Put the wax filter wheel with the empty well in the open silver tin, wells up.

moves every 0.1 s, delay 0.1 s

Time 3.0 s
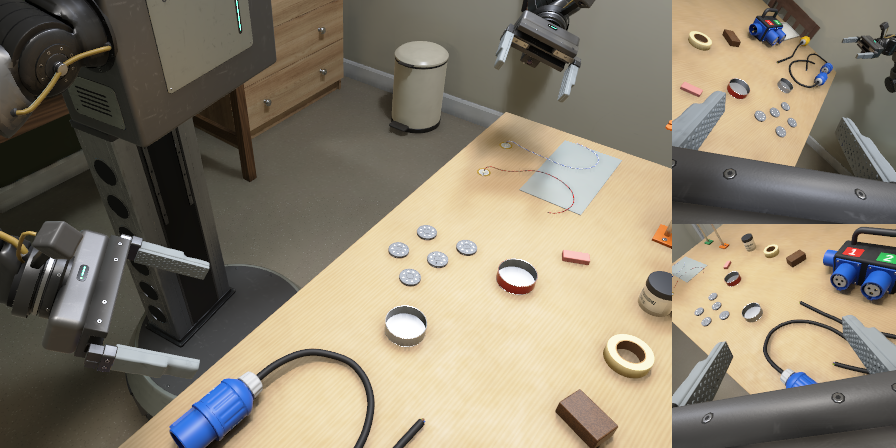C542 R462605333587549510509505401110e350602338 L577604454462526411411463527110e552589557

hold
L497502496501498499500
L491505491502496498500
L481511481504492496500
L472517471506487494500
L466522463508484493500
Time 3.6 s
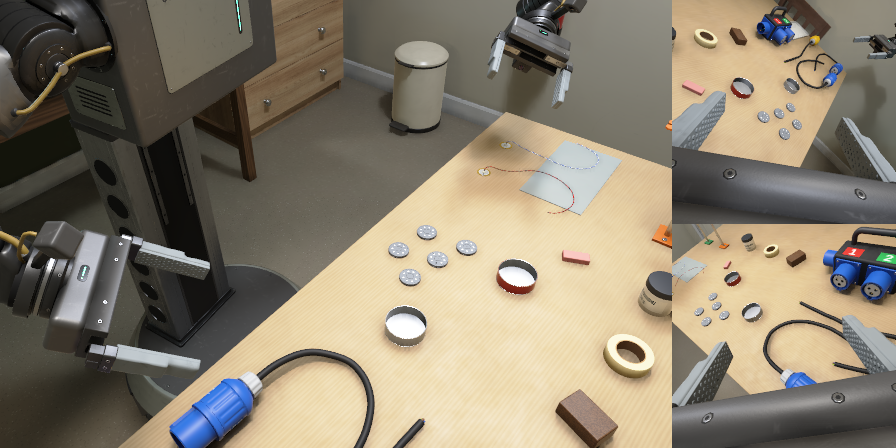C542 R462605333587549510509505401110e350602338 L572607450470531410408465519110e550592558

L464523461508483493488
L465524461508483492500
L464527461508482492487
L466528462508482492500
L467529463508483492488
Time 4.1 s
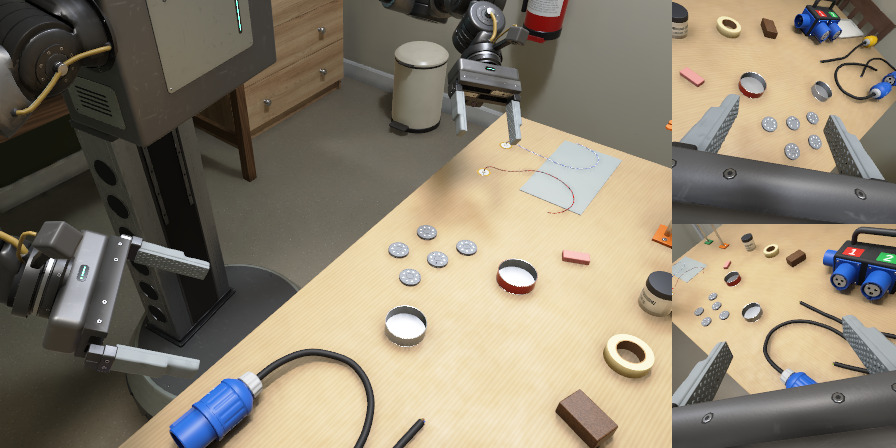C542 R462605333587549510509505401110e350602338 L556618431500545411404477488085e548603554

L468531463508483492500
L470533463508483492487
L473537465508483492500
L477539467507484493488
L482541471506487494500
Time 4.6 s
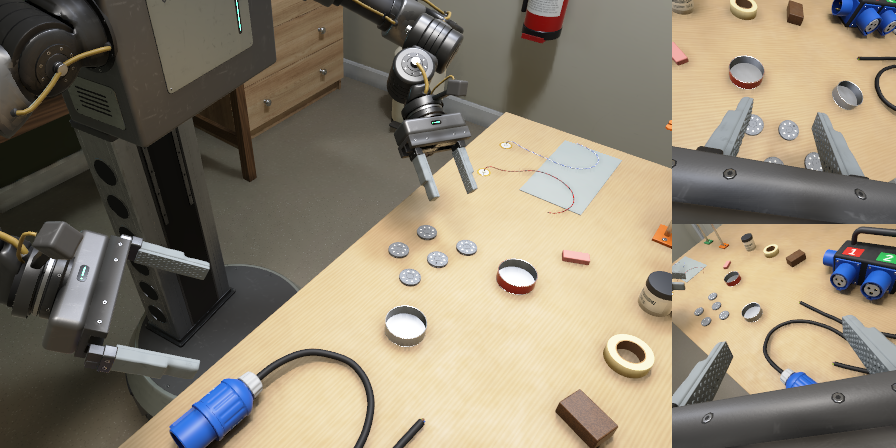C542 R462605333587549510509505401110e350602338 L541634414530554421409492459053e547615528

L488540478505490495500
L495533486504494497500
L500524493502497498500
L502513497
hold
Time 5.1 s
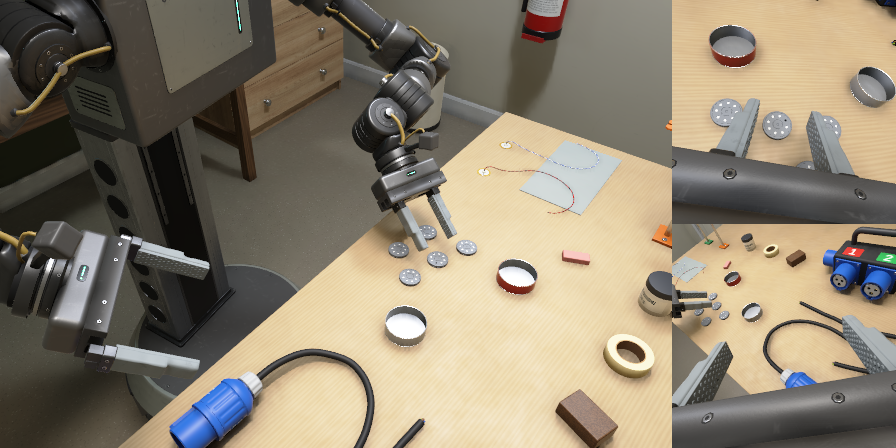C542 R462605333587549510509505401110e350602338 L537649405542557429414500449048e539626515

hold
hold
L502506498
L503512496500499500500
L503515496
L501513498
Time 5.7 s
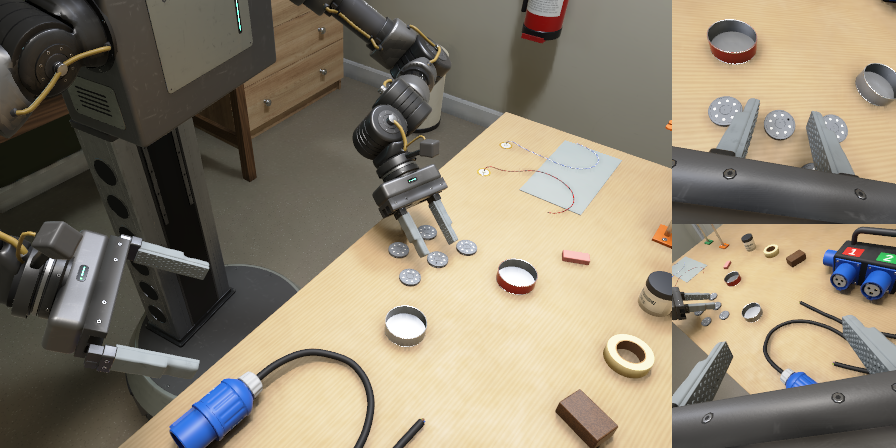C542 R462605333587549510509505401110e350602338 L538652404543556429414500448048e540625515

L500508500
L500504500
L500501500
hold
hold
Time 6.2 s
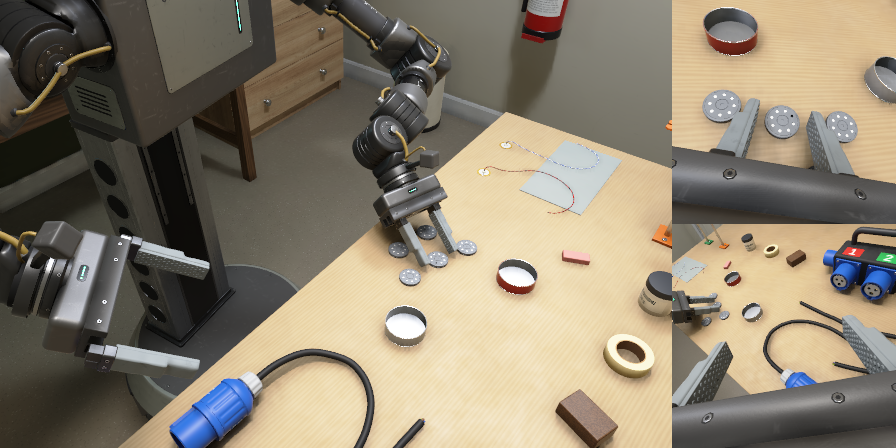C542 R462605333587549510509505401110e350602338 L538656404543556430415500448048e540625515

L500499500500500500482
hold
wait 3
L500500500500500500494
hold
hold
